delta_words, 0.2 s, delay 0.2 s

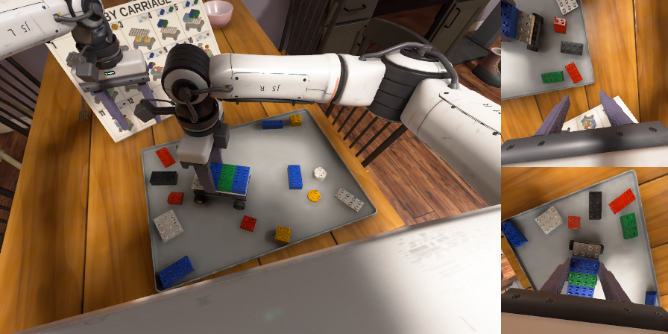R -85 451 273, 0 100 0, 15 0 99, 62. L -279 423 417, 0 100 0, -96 0 -29, 70. Base. Head -14 57. Camera 1290, 0 84 55, 100 0 0

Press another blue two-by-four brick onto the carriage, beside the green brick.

R down 1 open 14 L right 0 B500500500
